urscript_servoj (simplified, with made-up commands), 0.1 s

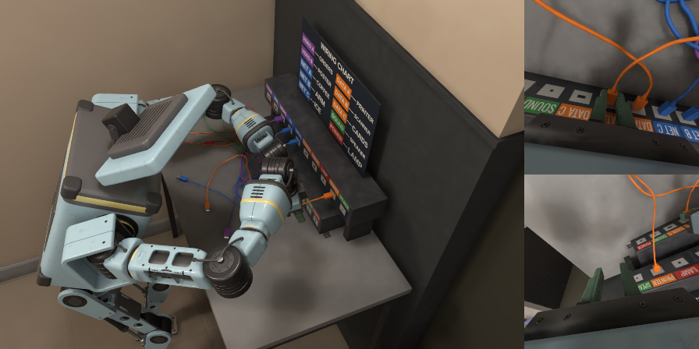R joints 132 30 -91 95 88 -87 66, 573 -126 233, 34 1 -94, 1 100 2, 30. L joints 108 27 -90 90 64 -83 79, 601 134 45, 33 8 -94, -25 97 -1, 16. Torso joints 426. Base. Camera 336 -1015 1388, 9 67 -74, 99 -13 1
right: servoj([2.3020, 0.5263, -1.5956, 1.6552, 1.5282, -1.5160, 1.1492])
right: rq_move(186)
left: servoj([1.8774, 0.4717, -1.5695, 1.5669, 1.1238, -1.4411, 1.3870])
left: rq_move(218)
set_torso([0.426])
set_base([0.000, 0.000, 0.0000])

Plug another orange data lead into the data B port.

left: servoj([1.8787, 0.4687, -1.5677, 1.5640, 1.1332, -1.4481, 1.3840])
left: rq_move(186)
